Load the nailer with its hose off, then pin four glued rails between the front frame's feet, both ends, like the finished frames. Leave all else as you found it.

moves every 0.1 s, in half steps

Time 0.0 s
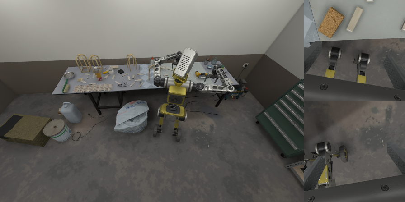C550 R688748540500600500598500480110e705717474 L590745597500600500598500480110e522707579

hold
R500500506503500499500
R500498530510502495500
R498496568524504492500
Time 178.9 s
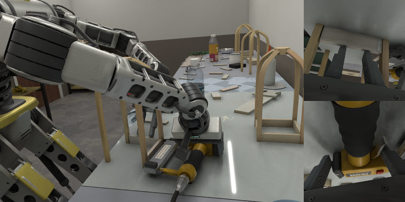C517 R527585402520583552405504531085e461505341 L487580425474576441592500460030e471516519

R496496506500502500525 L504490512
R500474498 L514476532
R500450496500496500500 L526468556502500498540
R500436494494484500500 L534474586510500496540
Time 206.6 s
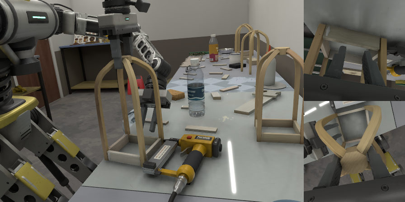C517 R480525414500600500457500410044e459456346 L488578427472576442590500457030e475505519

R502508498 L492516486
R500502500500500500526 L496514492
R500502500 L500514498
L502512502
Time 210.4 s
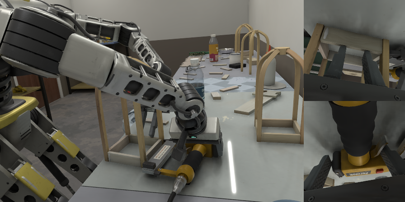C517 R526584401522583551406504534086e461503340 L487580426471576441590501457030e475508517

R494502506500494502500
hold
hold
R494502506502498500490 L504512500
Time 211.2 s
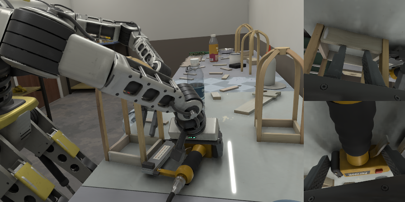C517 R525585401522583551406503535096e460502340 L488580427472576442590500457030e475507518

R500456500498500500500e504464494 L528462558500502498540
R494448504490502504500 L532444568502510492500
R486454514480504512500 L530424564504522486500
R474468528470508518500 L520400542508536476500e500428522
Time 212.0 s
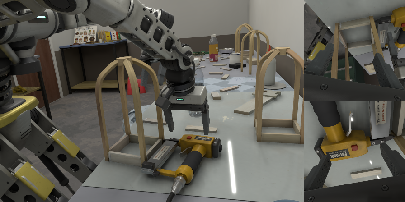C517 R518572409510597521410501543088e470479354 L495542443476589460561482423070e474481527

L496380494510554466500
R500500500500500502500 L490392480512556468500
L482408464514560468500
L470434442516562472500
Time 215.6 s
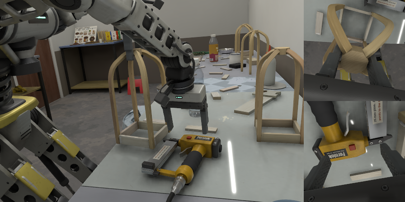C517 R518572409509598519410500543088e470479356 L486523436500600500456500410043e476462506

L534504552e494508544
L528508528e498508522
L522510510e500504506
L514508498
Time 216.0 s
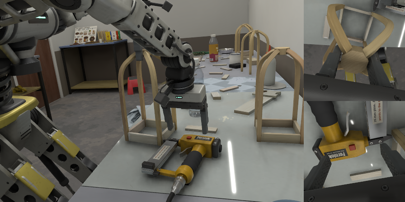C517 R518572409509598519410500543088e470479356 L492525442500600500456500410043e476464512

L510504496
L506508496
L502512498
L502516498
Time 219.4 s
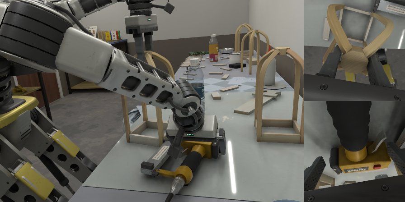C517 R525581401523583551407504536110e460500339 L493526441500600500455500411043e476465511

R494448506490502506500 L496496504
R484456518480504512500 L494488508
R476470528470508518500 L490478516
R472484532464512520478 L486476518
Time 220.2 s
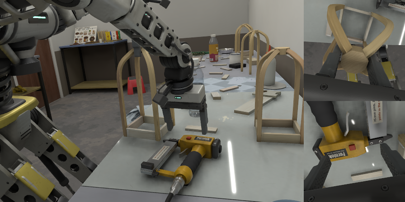C517 R518572409510598518411501545088e470478356 L490522445500600500456500410043e474463515

hold
hold
hold
hold
L500498500500488500500
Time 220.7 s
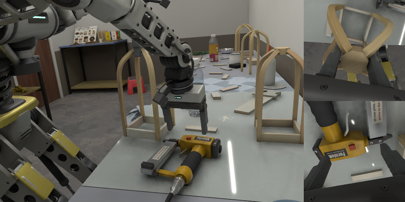C517 R518572409510598518411500545088e470478356 L490522444500600500456500410043e474463515

L500498500500472500500
L500500498500454500500
L500500498500444500500
L500500500500436500500e494484498
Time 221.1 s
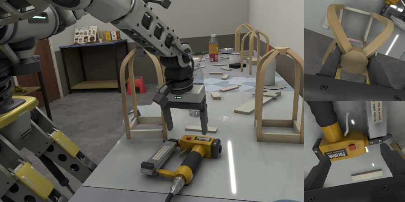C517 R518572409510598519411500545088e470478356 L490522444500600500491500400043e474462514

L500500500500434500500
L500498500500432500500
L500498500500432500500
L498500500500432500500
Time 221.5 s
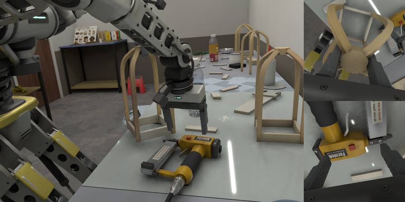C517 R518572409510598519411500545088e470478356 L490522444500600500540500409043e473459514

L498500498500432500500e494482496
L500498498500434500500
L502498500500438500500
L502502496500450500500
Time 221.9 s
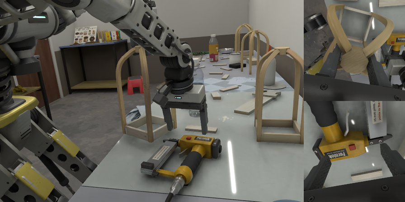C517 R518572409510598519411500545088e470478356 L491522444500600500578500437043e472455513

L502506494500464500500
L504508492500478500500
L506508490500486500500
L506508490500488500500
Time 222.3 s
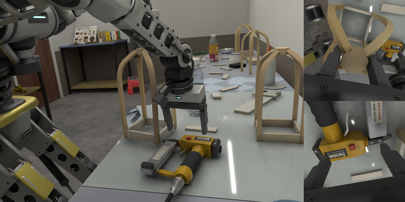C517 R518572409510598519411500545088e470478356 L491523442500600500587500451043e473455511

L504508490500488498500
L506506492
L508506494500498500500
L506508498
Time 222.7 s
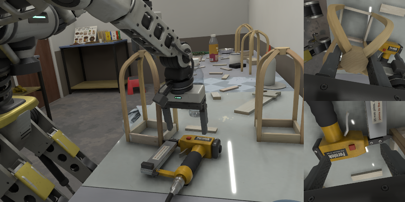C517 R518572409510598519411500545088e470478356 L493525440500600500589500455043e473456509

L502512500
L502516500
L502520500e502504496
Le500502496
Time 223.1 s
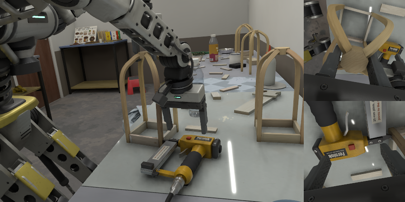C517 R517572409510598519411501545088e470478356 L493526441500600500589500455043e474456508

L502522500
hold
hold
R508504490510496496522
R516508480522492490500
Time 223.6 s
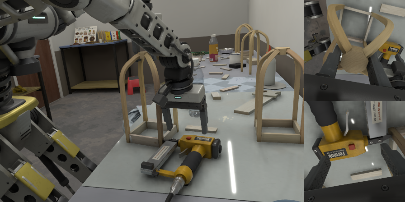C517 R518572408511597521410501544103e470479354 L493526441500600500589500455043e473456508

R522510470530492486500
R526512468534490482500
R526516466532490482500
R522524470528492484500
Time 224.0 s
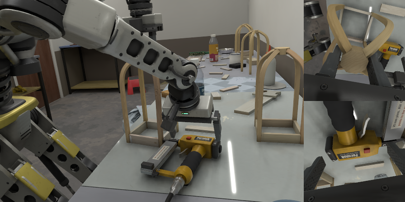C517 R523574402520588544407502538110e462490340 L493526440500600500589500455043e473456508

R514532482516496490500
R504540492506498496500
R500540500
R500538502
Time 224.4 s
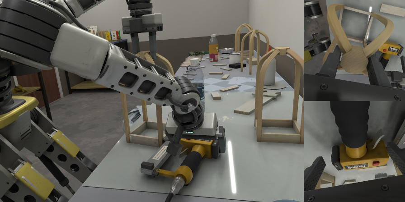C517 R524582399522583551407503536110e459500338 L493526440500600500589500454043e473456508

R502524504
R502510506500500500481
R502502504500498500500
R500502500500496500471
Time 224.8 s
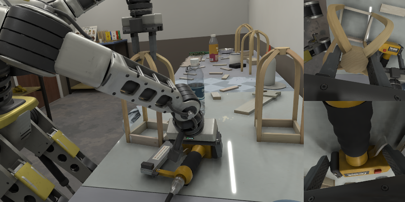C517 R525585400523583551407504536091e460502339 L493526440500600500589500454043e473456508

R498500502500496500500
R494502504500494500500
hold
R494502504500496502500
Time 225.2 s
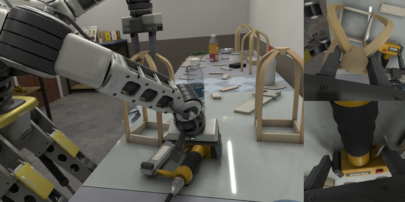C517 R525585400523583551406504535086e460502339 L493526441500600500589500454043e473456508

R496502504500500502490
R496502506500504500510
R496502506502504500505
R500502502
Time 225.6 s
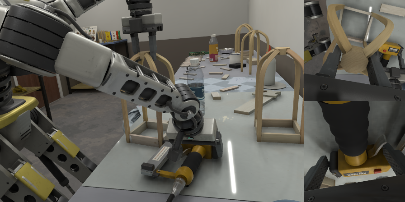C517 R525585400524583551407504537090e460502339 L493526441500600500589500454043e473456508

hold
R500498502500500502520 L502520500
R500476500e502476496 L502514500
R500454500498498502500 L500504500
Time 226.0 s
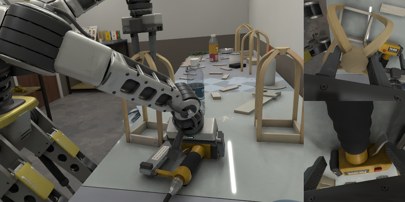C517 R524583400523583551407503537110e460500339 L493526441500600500589500454043e473456508

R494448504490502506500 L496496504
R484456516480506512500 L494486508
R476470530470508518500 L490478516
R472484534462510520478 L488476520
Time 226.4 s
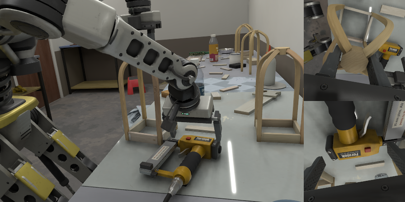C517 R522573403517591539408501539110e464487343 L492523442500600500589500455043e472455510

R476492530466512518500e538444574 L490486514
R482494522474510514500e526458562 L496494504
R488498510486506508500e516482538
R496498504e504496510
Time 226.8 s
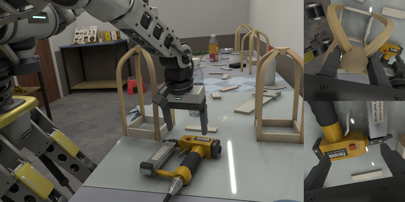C517 R517572408510598519411500545088e470477355 L490521444500600500589500455043e471454512

hold
L500500500
R500502500
hold
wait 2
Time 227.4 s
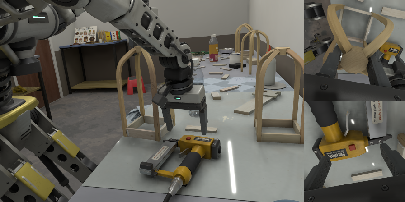C517 R517572408510598519411500545088e470478355 L490521444500600500589500455043e471454512

L500500500500486500500
L500500500500470500500
L500498500500456500500
L500498500500444500500
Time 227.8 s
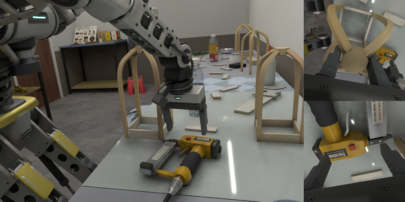C517 R517572408510598519411500545088e470478355 L490522444500600500596500473043e471453512

L500500500500436500500e492480492
L500500500500434500500
L500498500500434500500
L500500500500432500500
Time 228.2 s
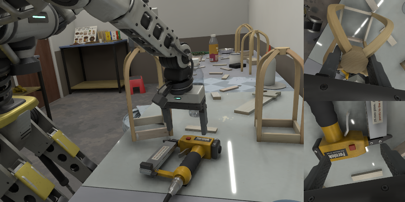C517 R517572408510598519411500545088e470478355 L490521444500600500598500521043e469449511

L500500500500432500500
L500498500500432500500
L500498500500434500500e488478488
L502500500502438500500
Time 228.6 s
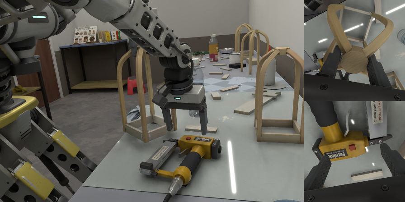C517 R517572408510598519411500545088e470478355 L490522444500600500575501566043e467445509

L502502496502452500500
L502504494500466498500
L504508492500478498500
L504508490500484500500
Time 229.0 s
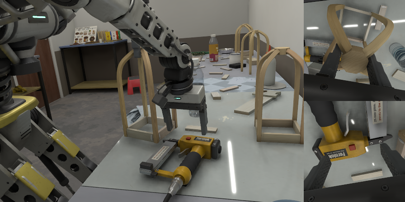C517 R517572408510598519411500545088e470478355 L491523443501600500554500584043e466444506

L506508490500488502500
L506508490500488500500
L508508492
L508506494
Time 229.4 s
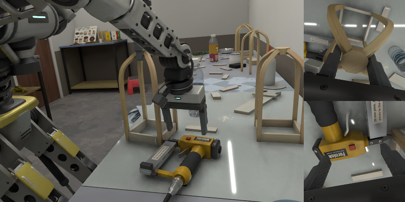C517 R517572408510598519411500545088e470478355 L492524441500600500547500589043e468444504

L504508498
L502512500
L502516500
L502520498
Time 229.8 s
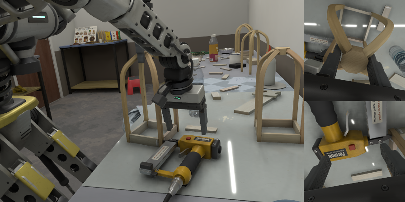C517 R517572408510598519411500545088e470478355 L493526441500600500547500588043e468445503

L502522498
hold
hold
R510504490508496496522
R516506480520494490500
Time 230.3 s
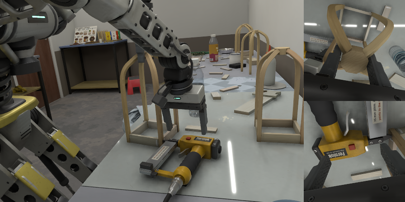C517 R518572408511597521410500544090e469479354 L493526441500600500547500588043e468446503

R522510470530492484500
R524512466534490482500
R526516466532490482500
R522522470528492484500
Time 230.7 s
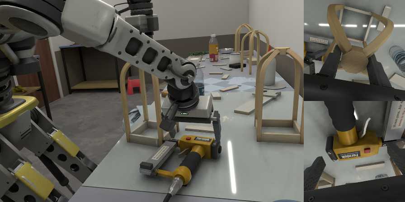C517 R522574401520588544408502539110e462490340 L493526441500600500547500588043e468446503

R512532482518496490500
R504540494
R500542502
R500538502
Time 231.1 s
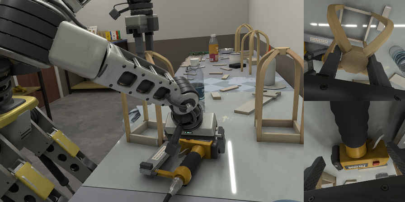C517 R524582399523583551407503537110e459499338 L493526441500600500547500588043e468446503

R500524502
R502508504500500500481
R502502504500498500500
R502502502500496500477
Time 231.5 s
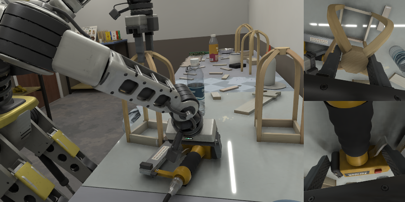C517 R524585399523583551407503537091e460501339 L493526441500600500547500588043e468446503

R498502502500494500500
hold
hold
hold
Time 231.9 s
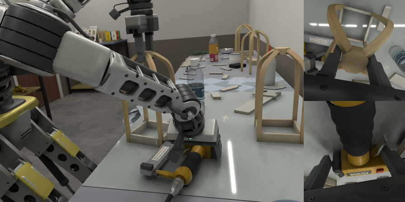C517 R525584399523583551407504537085e460501339 L493526441500600500547500588043e468445503

R494502506500498502490
R496502506500502502510
R496502506500502502506
R500496500500502500515 L502520498
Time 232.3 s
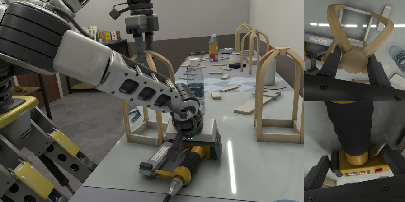C517 R524585399523583550407503538091e460501339 L493526441500600500547500588043e468446503

R500476500500500500500 L500514498
R500454500e500460490 L498506500
R494450506490502506500e510440502 L496496502
R484456516480506514500e524430522 L492486508
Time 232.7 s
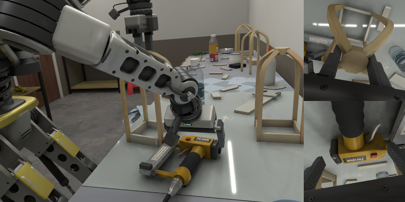C517 R523576400522586546408503539110e460493338 L493525441500600500547500588043e468445503

R476470530470508518500e538424552 L488478516
R472484534464512520478 L488476520
R474492530466512520500 L492486514
R480494522474510516500
